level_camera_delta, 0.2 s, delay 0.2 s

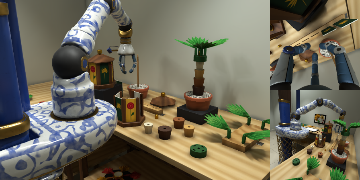R -53 301 1371, 0 100 -2, 30 2 95, 30, tips 0 -23 146, 20 11 147, -20 11 146. Base. Camera 1247, -1 29 96, 100 2 0

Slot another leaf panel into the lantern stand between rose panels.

R459529544502557498499t500500500i499500500m500500500 B500500500
